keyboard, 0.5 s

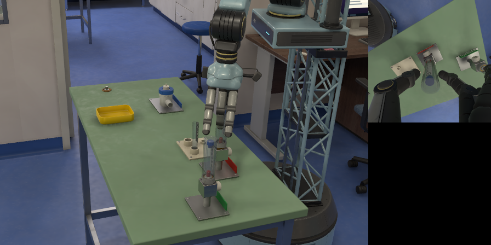R 130 609 1333, -1 100 0, -18 0 -98, 44, tips 0 -35 175, 30 124 157, 0 32 178, -30 125 157. Camera 791, 1 43 90, 100 -3 0

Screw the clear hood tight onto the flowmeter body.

> f1 q50 x1
